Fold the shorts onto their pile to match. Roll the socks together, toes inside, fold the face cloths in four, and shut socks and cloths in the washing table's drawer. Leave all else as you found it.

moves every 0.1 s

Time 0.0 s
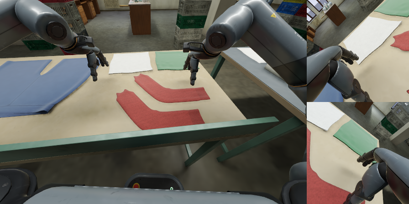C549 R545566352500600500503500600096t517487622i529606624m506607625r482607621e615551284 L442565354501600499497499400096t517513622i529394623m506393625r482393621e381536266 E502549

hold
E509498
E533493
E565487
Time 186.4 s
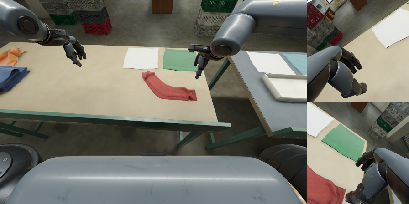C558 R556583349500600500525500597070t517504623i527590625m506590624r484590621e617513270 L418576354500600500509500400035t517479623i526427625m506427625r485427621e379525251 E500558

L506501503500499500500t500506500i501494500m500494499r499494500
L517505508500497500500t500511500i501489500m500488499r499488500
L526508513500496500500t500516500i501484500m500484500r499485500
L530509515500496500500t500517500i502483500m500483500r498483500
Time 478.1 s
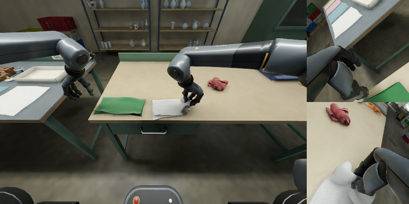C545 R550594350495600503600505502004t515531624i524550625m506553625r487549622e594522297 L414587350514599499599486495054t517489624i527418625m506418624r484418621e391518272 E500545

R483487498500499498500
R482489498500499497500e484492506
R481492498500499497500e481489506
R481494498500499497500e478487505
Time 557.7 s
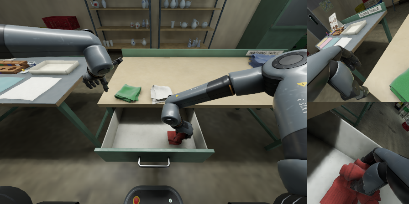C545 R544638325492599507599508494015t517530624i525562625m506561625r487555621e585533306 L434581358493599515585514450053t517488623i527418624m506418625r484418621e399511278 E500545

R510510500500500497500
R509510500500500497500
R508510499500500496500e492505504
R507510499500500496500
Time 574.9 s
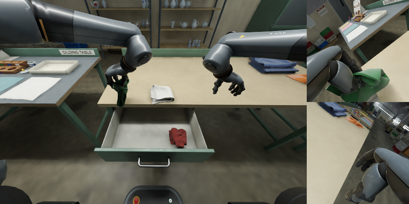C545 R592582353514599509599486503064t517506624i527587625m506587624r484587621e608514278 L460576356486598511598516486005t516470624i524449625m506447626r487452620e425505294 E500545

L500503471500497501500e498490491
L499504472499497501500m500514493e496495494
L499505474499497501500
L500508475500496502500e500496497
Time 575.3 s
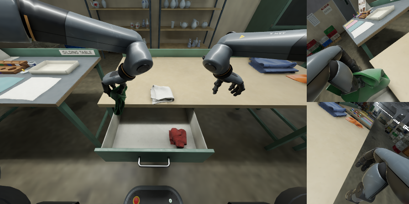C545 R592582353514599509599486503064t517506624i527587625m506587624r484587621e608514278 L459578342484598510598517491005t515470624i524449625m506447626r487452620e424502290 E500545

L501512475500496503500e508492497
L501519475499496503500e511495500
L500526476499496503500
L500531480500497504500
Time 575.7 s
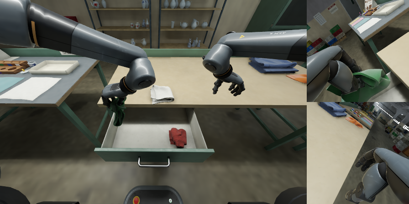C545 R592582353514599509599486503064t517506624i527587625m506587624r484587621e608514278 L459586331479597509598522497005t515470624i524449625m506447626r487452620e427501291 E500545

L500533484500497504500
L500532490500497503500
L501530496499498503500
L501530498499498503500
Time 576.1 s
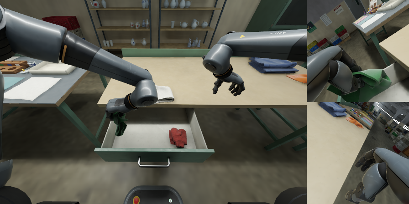C545 R592582353514599509599486503064t517506624i527587625m506587624r484587621e608514278 L459600326473596508596527500005t515470624i524449625m506447626r487451620e433507298 E500545

L500530499500499502500
L500529500500500502500
L500528500500500502500
L500528499500499502500e515517511
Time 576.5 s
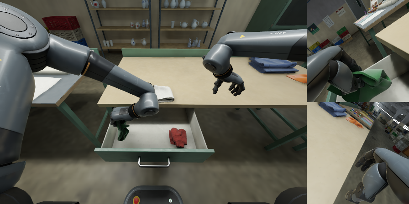C545 R592582353514599509599486503064t517506624i527587625m506587624r484587621e609514278 L459613325469595508595531501005t515470624i524449625m506447626r487451620e439515304 E500545

L500527499500499502500
L501526499500500502500
L501524500500500502500
L500514500
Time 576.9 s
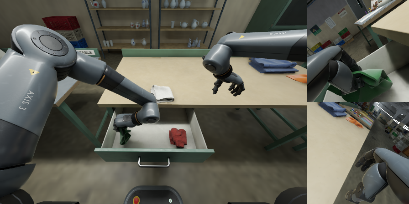C545 R592582353514599509599486503064t517506624i527587625m506587624r484587621e608514278 L459624325466594507594534502005t515469624i524449625m506447626r487451620e444524308 E500545

hold
hold
hold
hold
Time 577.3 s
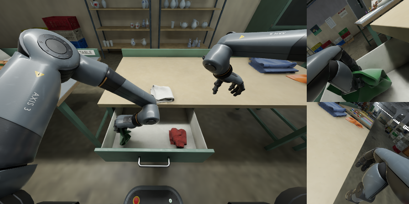C545 R592582353514599509599486503064t517506624i527587625m506587624r484587621e608514278 L459625325466594507594534502005t515469624i524449625m506447626r487451620e445524308 E500545

hold
L500500500
hold
L500501500
L502505500
L504508500
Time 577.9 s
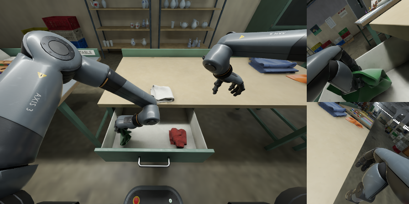C545 R592582353514599509599486503064t517506624i527587625m506587624r484587621e609514278 L459626325466594507594534502005t515469624i524449625m506447626r487451620e445525309 E500545

L505509500
L507508500
L509507500
L510507499
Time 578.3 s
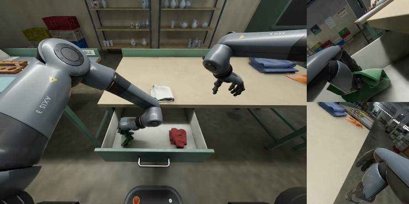C545 R592582353514599509599486503064t517506624i527587625m506587624r484587621e609514278 L463631325466594507594534502005t515469624i524449625m506447626r487451620e448529310 E500545

L512507499
L512506500
L513507500
L513507499501500499500
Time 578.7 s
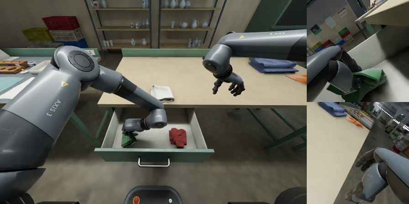C545 R592582353514599509599486503064t517506624i527587625m506587624r484587621e608514278 L469634325466594507594534502005t515469624i524449625m506447626r487451620e453533311 E500545

L514507500
L514507500500500499500
L512508499500500498500
L509509500500500498500
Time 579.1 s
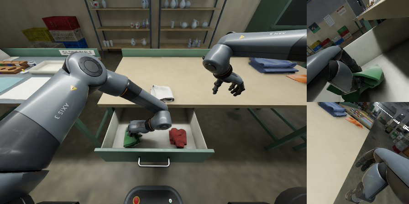C545 R592582353514599509599486503064t517506624i527587625m506587624r484587621e608514278 L474637325468594508595532503005t515470624i524449625m506447626r487451620e456536311 E500545

L505510500500501498500
L502511500500501497500
L499512500500501496500
L498512500500501495500
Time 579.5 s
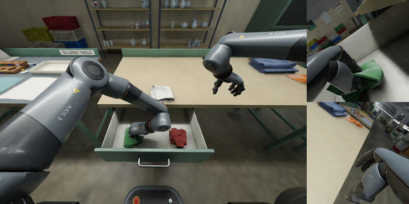C545 R592582353514599509599486503064t517506624i527587625m506587624r484587621e608514278 L475642325473596508596527501005t515470624i524449625m506447626r487451620e457539312 E500545

L497512500500501495500
L495510500500500496500
L494509500500500497500
L495508500500500497500
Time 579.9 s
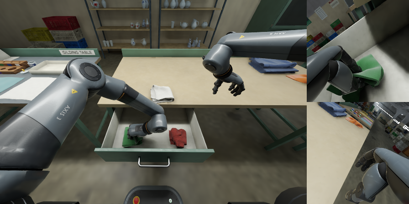C545 R592582353514599509599486503064t517506624i527587625m506587624r484587621e608514278 L474647325479597508598521501005t515470624i524449625m506447626r487451620e454541312 E500545

L497505500
hold
hold
L496501500
L493500500
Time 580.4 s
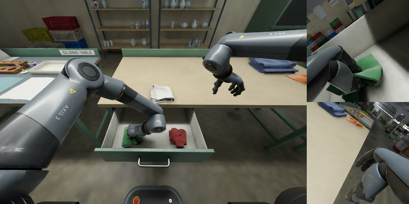C545 R592582353514599509599486503064t517506624i527587625m506587624r484587621e608514279 L473647325480598508598520501005t515470624i524449625m506447626r487451620e452540312 E500545

L492499501
L492499500
L493500500
L493501501
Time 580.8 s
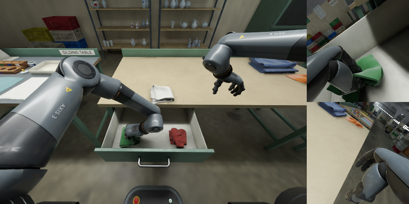C545 R592582353514599509599486503064t517506624i527587625m506587624r484587621e608514278 L470646325480598508598520501005t515470624i524449625m506447626r487451620e450539312 E500545

L493501501
L493502500
L492502500
L493502500
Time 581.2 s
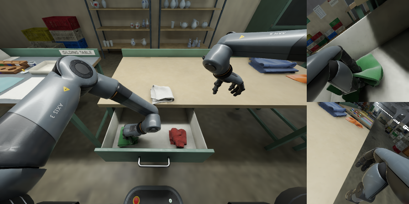C545 R592582353514599509599486503064t517506624i527587625m506587624r484587621e608514278 L467647325480598508598520501005t515470624i524449625m506447626r487451620e448539312 E500545

L495502501
hold
hold
hold
L502502500500500498500t506463484i498521490m500511494r500501499
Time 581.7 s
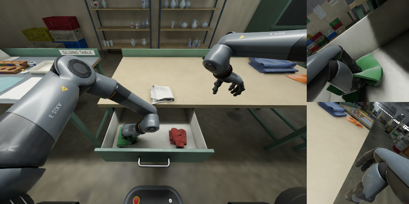C545 R592582353514599509599486503064t517506624i527587625m506587624r484587621e608514278 L465647326480598508598520501005t515470624i524449625m506447626r487451620e447538312 E500545

L503502500500500496500t503484495i500500499m500494499r499486503
L504502500500500496500t502515501i503471502m500473501r497467503
L505501500500500497500t502531500i504456500m500463499r496458500
L505501500500500498500t502536499i504462497m500468498r497465497
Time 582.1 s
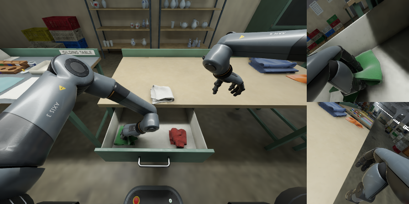C545 R592582353514599509599486503064t517506624i527587625m506587624r484587621e608514278 L467647326485598508599515501039t517481625i526425628m506424627r485422624e446538312 E500545

L504501500500500498500t500524498i503472494m500477496
L505500500t500508499i501492498r499494499
L505500500500500499500i500500501m500497500
L504500500500500499500t500498500i499505502m500502501r500501501
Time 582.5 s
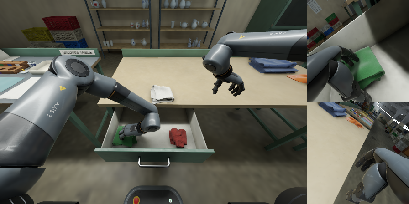C545 R592582353514599509599486503064t517506624i527587625m506587624r484587621e609514278 L469647326487599508599513501085t517503623i528401624m506402623r483404621e446538312 E500545

L503500500r500501500
L503500500500500499500t500499500
L503500500500500498500
L503500500
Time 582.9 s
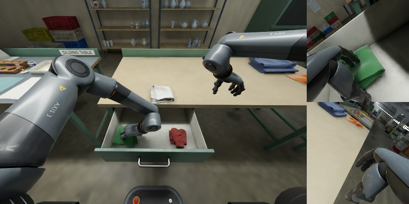C545 R592582353514599509599486503064t517506624i527587625m506587624r484587621e608514278 L471648325489599508599511501080t517502623i528405625m506404624r483405621e446538312 E500545

L502500500500500499500
L502500500500500499500
L503500500500500498500
L503500500
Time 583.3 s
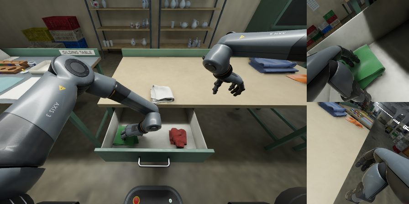C545 R592582353514599509599486503064t517506624i527587625m506587624r484587621e608514278 L472648326490599508600510501080t517502623i528405625m506404624r483405621e446538312 E500545

L503500500
L503500499500500499500
L503500500
L503500500
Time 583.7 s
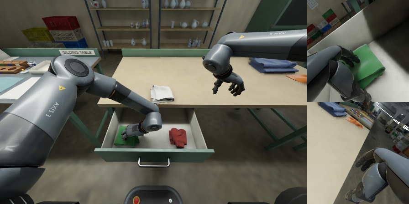C545 R592582353514599509599486503064t517506624i527587625m506587624r484587621e608514278 L473648326492599508600508501080t517502623i528405625m506404624r483405621e446538312 E500545

L503500500500500499500
L503500500
L503500500
L503500500
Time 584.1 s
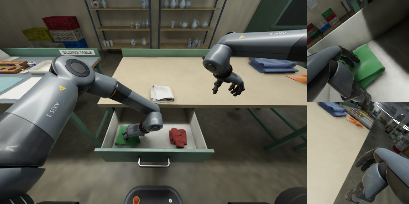C545 R592582353514599509599486503064t517506624i527587625m506587624r484587621e609514278 L475648325492599508600508501080t517502623i528405625m506404624r483405621e447539312 E500545

L503500500500500499500m500501501
hold
hold
Lm500501500
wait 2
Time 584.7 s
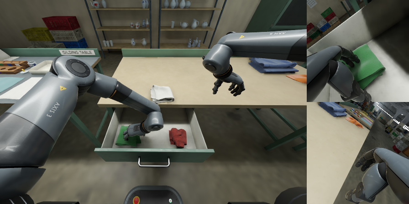C545 R592582353514599509599486503064t517506624i527587625m506587624r484587621e608514278 L476648325493599508600507501080t517502623i528405625m506405625r483405621e447539312 E500545

L500488500
L499475500m500501499
L499469500
L498468499m500499500
